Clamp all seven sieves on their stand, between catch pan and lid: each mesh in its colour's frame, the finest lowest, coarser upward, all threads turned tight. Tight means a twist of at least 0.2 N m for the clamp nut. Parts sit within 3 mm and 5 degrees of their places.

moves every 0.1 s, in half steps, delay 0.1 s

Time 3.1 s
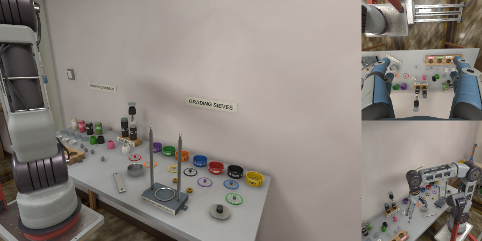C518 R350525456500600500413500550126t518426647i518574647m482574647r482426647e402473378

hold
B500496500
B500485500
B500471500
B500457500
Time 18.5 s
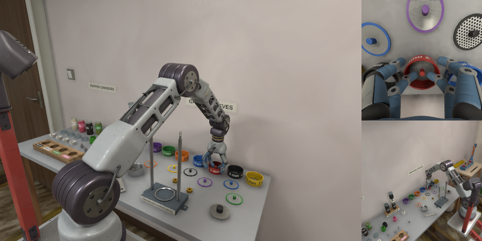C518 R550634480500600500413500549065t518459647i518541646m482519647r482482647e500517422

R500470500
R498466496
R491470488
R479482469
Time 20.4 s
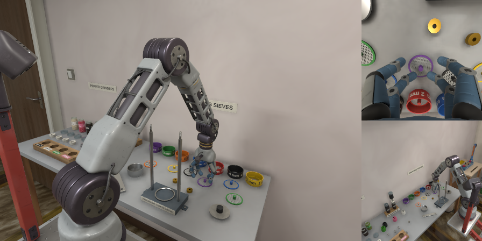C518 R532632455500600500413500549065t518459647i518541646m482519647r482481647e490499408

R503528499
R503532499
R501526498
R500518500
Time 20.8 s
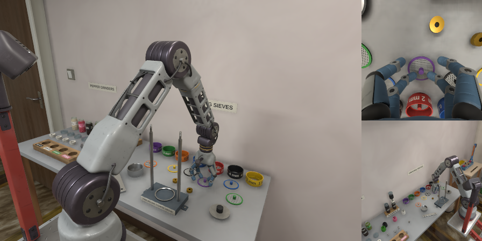C518 R532636455500600500413500549065t518459647i518541646m482519647r482481647e492501410

hold
hold
hold
Rm500487497r500513498
hold
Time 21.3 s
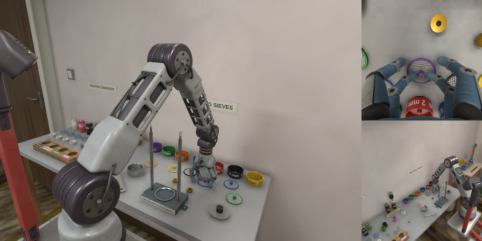C518 R532638455500600500413500549065t518459647i518541646m482519647r482481647e493502411

Rm500488498r500512498
Rm500487497r500513497
Rm500486496r500514495
hold
hold
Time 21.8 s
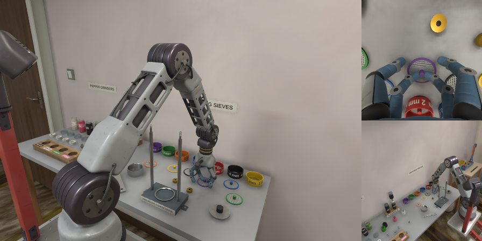C518 R532638455500600500413500549065t518459647i518541646m482511647r482488647e493502411

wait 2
R500482500
R500464500
R493448508
R486446517
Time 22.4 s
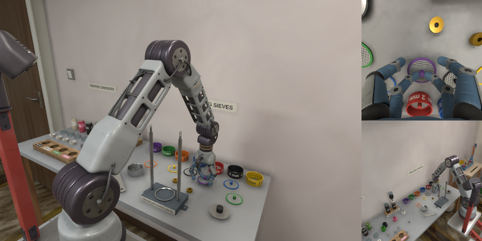C518 R532633455500600500413500549065t518459647i518541646m482512648r482488647e492500409

R473452531
R461468547
R444484565
R434494578
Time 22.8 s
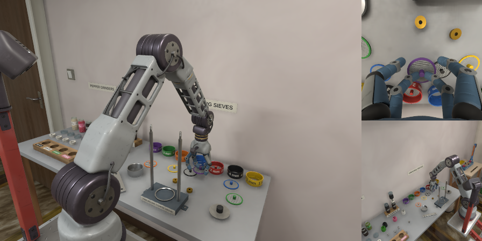C518 R526624463500600500413500549065t518459647i518541646m482512648r482488647e485496408

R427500583
R427500583
R427500583
R428500585
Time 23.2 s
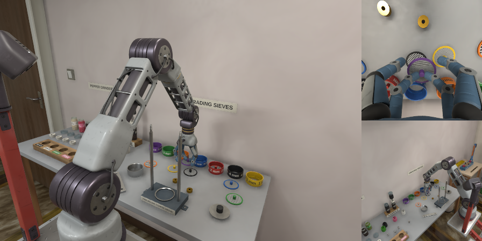C518 R510624480500600500413500549065t518459647i518541646m482512648r482488647e478499417

R428500585
R427502583
R427500583
R428500585
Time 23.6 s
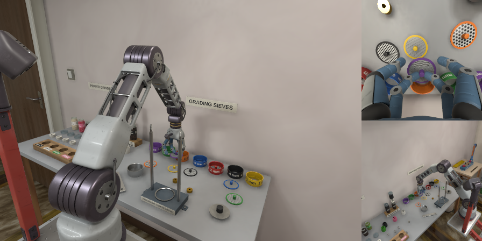C518 R495624498500600500413500549065t518459647i518541646m482512648r482488647e471504426

R428500585
R427500583
R427500583
R429500584
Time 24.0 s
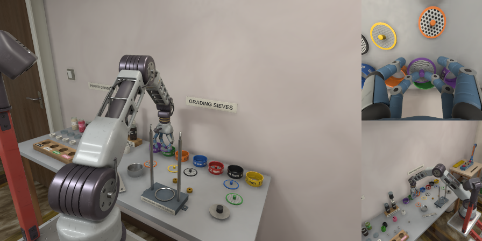C518 R480624516500600500413500549065t518459647i518541646m482511648r482488647e463512436

R432500578
R437500572
R452502555
R467502537
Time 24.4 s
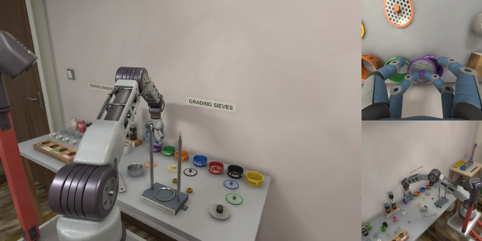C518 R466624532500600500413500549065t518459647i518541646m482512648r482488647e456523445

R486498517
R494500506
hold
hold
hold
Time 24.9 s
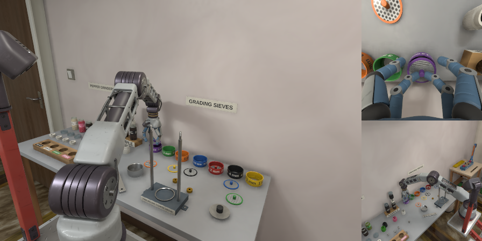C518 R463624535500600500413500549065t518459647i518541646m482511648r482488647e454527448

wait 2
R502510504
R504520505
R502526504
R501522503
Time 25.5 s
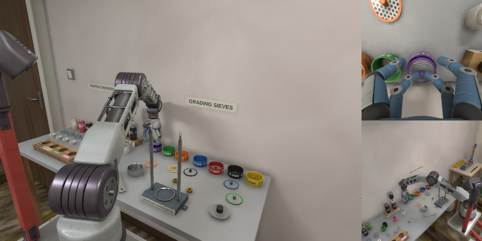C518 R463626536500600500413500549065t518459647i518541646m482511648r482488647e454529449

R501524503
R500524500
R500524500
R500522500
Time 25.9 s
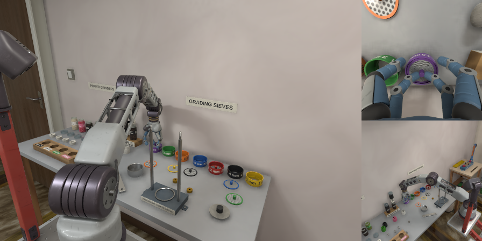C518 R463631536500600500413500549065t518459647i518541646m482511648r482488647e454531450

R500514500
hold
hold
Rm500507500r500492500
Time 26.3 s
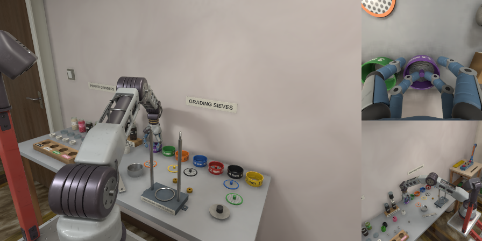C518 R463634536500600500413500549065t518459647i518541646m482511648r482488647e454533451

Rm500510499r500490499
Rm500509499
Rm500507500r500493500
Rm500502500r500499500
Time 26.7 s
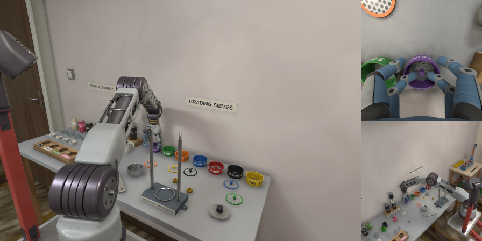C518 R463634536500600500413500549065t518459647i518541646m482520647r482480646e454533451

Rm500499501r500501501
Rm500498501r500503501
Rm500497501
Rm500499500r500501500
Rm500500499
Rm500501499
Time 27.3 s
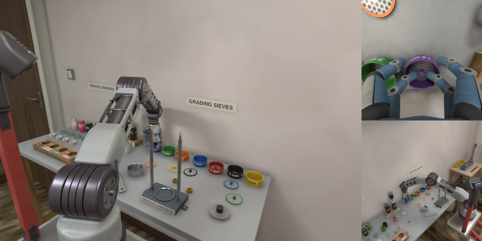C518 R463634536500600500413500549065t518459647i518541646m482518647r482481647e454533451

hold
R500498500r500499499
R500484500
R500470500
R500466496
R499472486
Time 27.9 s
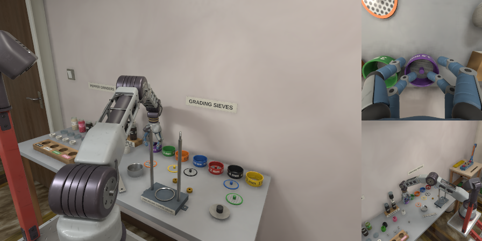C518 R463631536500600500413500549065t518459647i518541646m482519647r482481646e454531450

R499478462
R496488440
R495496416
R494504402
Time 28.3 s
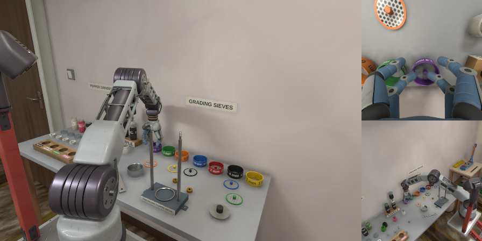C518 R463626529500600500413500549065t518459647i518541646m482519647r482480646e454522445

R495506396
R494510398
R493512404
R493514415
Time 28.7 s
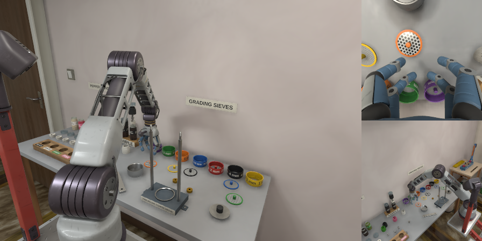C518 R462628508500600501413500549065t518459647i518541646m482519647r482480646e453507434

R497516441
R499518465
R499512486
R500504496
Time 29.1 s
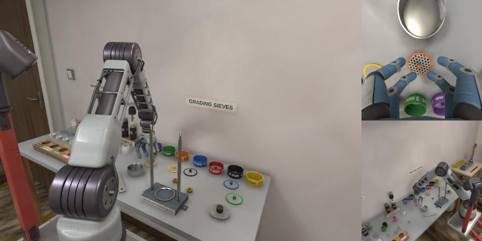C518 R461631494500600501413500549065t518459647i518541646m482519647r482480646e453502428

hold
hold
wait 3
R501512498
R504526498
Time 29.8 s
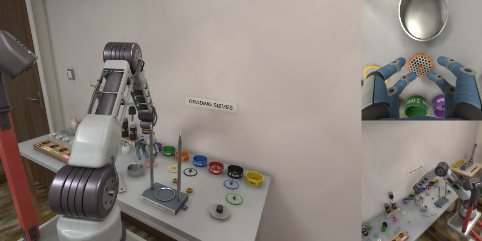C518 R461632494500600500413500549065t518459647i518541646m482519647r482480646e453502428

R504532498
R501526498
R501514498
R501506498
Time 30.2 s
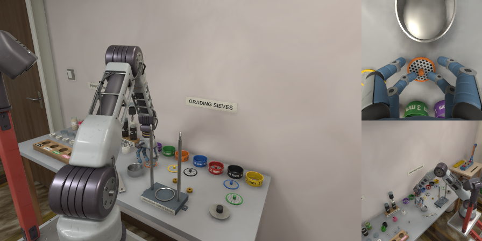C518 R461637493500600500413500549065t518459647i518541646m482519647r482480646e453505431

hold
hold
Rm500491500r500510500
Rm500487498r500512499
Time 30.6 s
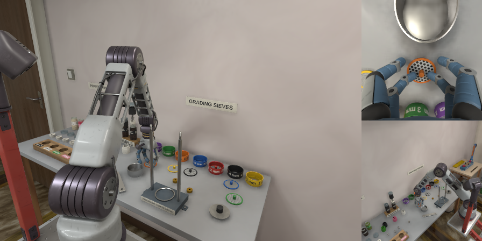C518 R461638493500600500413500549065t518459647i518541646m482519647r482481646e454505431

Rm500487497r500512498
Rm500489497r500510497
Rm500485495r500515495
hold
hold
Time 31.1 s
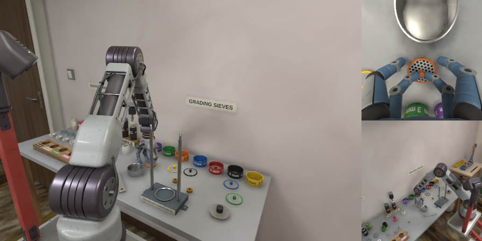C518 R461638493500600500413500549065t518459647i518541646m482511647r482488647e454505431

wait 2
R500482500
R502464501
R509448505
R520446509
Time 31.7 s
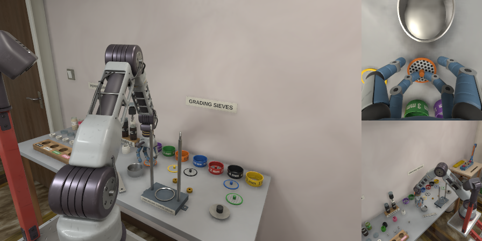C518 R461634493500600500413500549065t518459647i518541646m482511647r482488647e453503429

R535454516
R554468522
R574484531
R592494537
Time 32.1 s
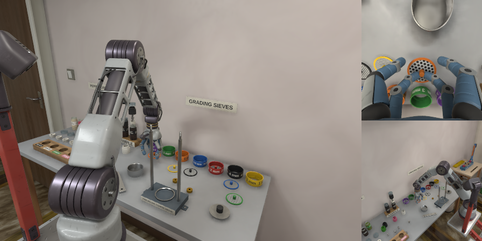C518 R469625496500600500413500549065t518459647i518541646m482511647r482488647e457501426

R601500542
R601500542
R595500539
R587500537
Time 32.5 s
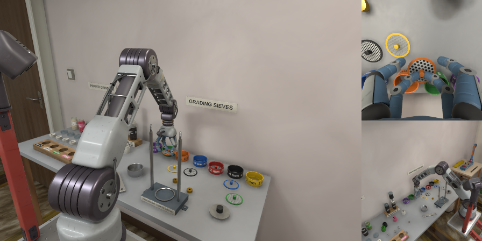C518 R489624505500600500413500549065t518459647i518541646m482511647r482488647e467507431

R567500527
R545502519
R521500508
hold
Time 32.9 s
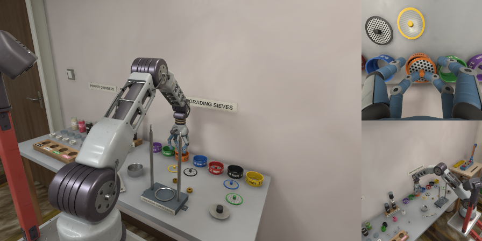C518 R504624510500600500413500549065t518459647i518541646m482511647r482488647e474514435

R500498500
hold
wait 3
R502512501
R504522500
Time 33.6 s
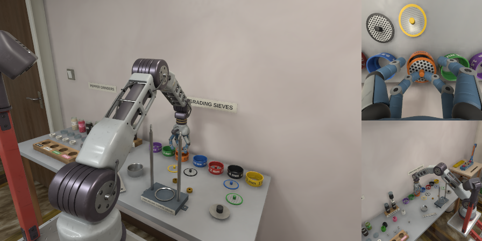C518 R505624511500600500413500549065t518459647i518541646m482511647r482488647e475515435

R504526500
R503522499
R500522500
R500522500
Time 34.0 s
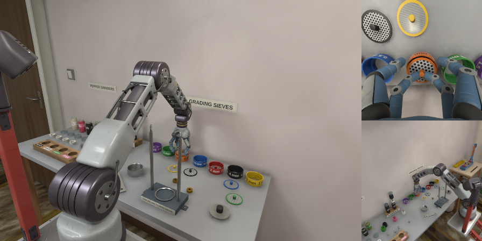C518 R505629511500600500413500549065t518459647i518541646m482511647r482488647e476517436

R500524500
R500522500
R500514500
hold
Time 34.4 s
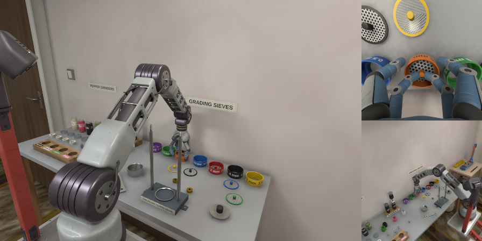C518 R505633511500600500413500549065t518459647i518541646m482511647r482488647e476519438

hold
hold
Rm500511500r500489500
Rm500509499r500491499
Rm500508498r500492498
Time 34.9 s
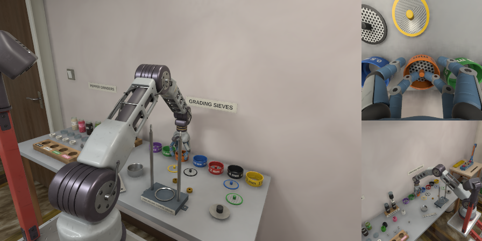C518 R505634511500600500413500549065t518459647i518541646m482514647r482485647e476520438

Rm500505500r500495500
Rm500501500r500499500
Rm500500501r500501501
Rm500499501r500502501
hold
Rr500501500
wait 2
R500484500r500499500
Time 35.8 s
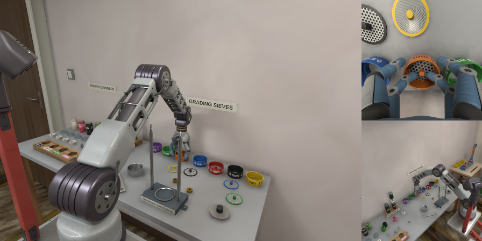C518 R505634511500600500413500549065t518459647i518541646m482519647r482481647e476520438

R500470500
R499464495
R495472488
R488480468
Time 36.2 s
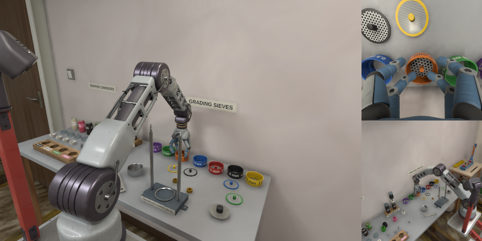C518 R505629511500600500413500549065t518459647i518541646m482519647r482480647e476517436

R482490448
R473500427
R467508414
R467514414
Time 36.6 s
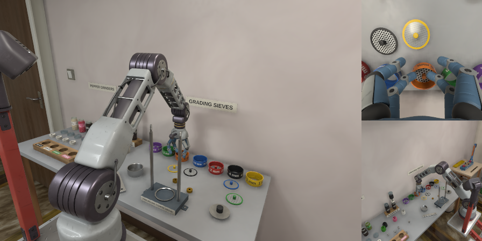C518 R501627500500600500413500549065t518459647i518541646m482519647r482480647e473508430

R471516423
R481520445
R488518468
R495512488
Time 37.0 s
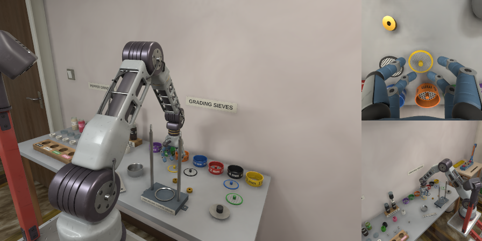C518 R495630484500600501413500549065t518459647i518541646m482519647r482480647e471501423

R498504496
hold
R500500500
hold
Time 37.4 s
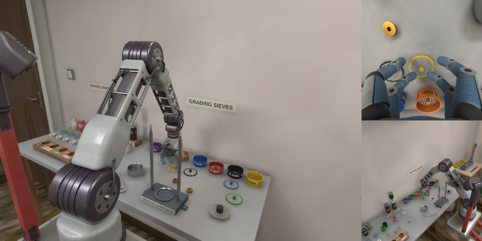C518 R495632483500600500413500549065t518459647i518541646m482519647r482480647e471501423

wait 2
R502514501
R502526501
R499530502
R500524500
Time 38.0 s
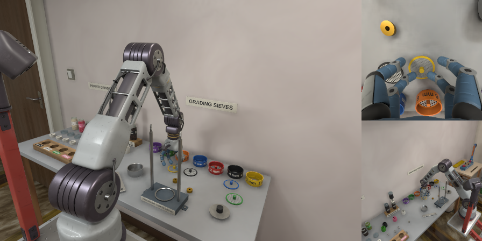C518 R495635483500600500413500549065t518459647i518541646m482519647r482480647e471502424

R500516500
R500506500
hold
hold
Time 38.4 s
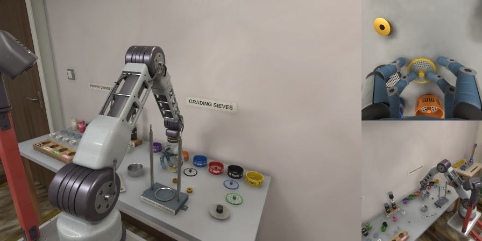C518 R495638483500600500413500549065t518459647i518541646m482519647r482480647e472504426

Rm500491500r500508500
Rm500487498r500513498
Rm500487497r500513497
Rm500490497r500511497
Rm500485494r500515495
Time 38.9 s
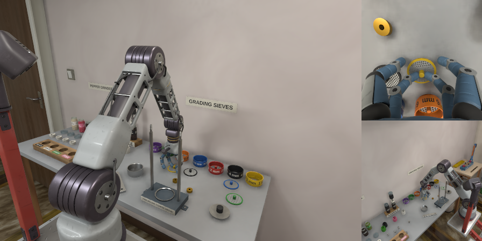C518 R495638483500600500413500549065t518459647i518541646m482512647r482487647e472504426

hold
Rm500485494
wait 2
R500482500
R503464499
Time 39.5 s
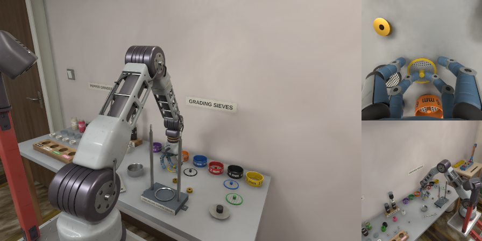C518 R495638483500600500413500549065t518459647i518541646m482511647r482488647e472504426

R508450498
R518450497
R535454492
R552466486
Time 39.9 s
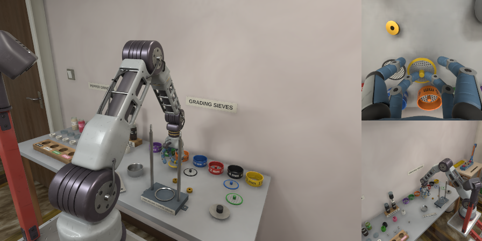C518 R496629483500600500413500549065t518459647i518541646m482511647r482488647e471500421

R574480480
R591492479
R602500476
R603500474
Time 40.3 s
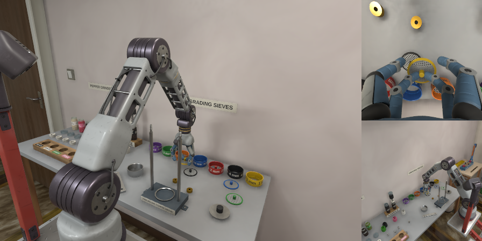C518 R511624479500600500413500549065t518459647i518541646m482511647r482488647e478499417

R603500474
R603502474
R605502475
R605500475
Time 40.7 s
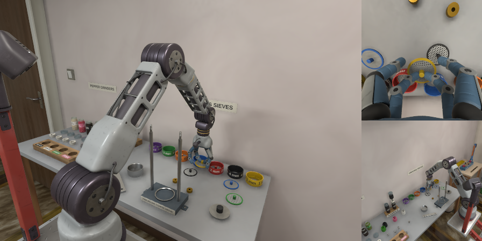C518 R533624473500600500413500549065t518459647i518541646m482511647r482488647e489503415

R603500474
R603500474
R603500474
R603500474
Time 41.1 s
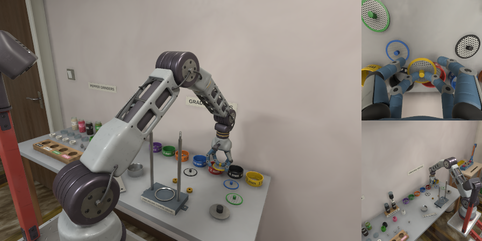C518 R555624468500600500413500549065t518459647i518541646m482511647r482488647e500509413

R603502474
R602502476
R596500477
R586500478
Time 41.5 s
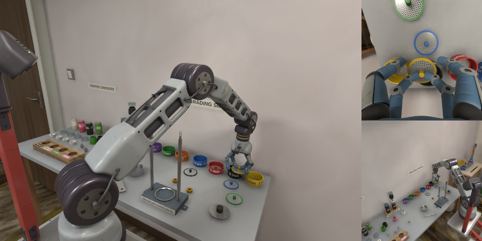C518 R577624462500600500413500549065t518459647i518541646m482511647r482488647e512518410

R567500483
R545500489
R522500494
hold
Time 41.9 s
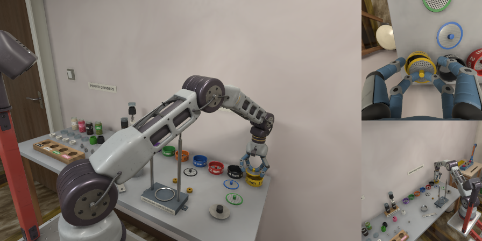C518 R592624458500600500413500549065t518459647i518541646m482511647r482488647e520526409

hold
hold
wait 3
R501510498
R501520498
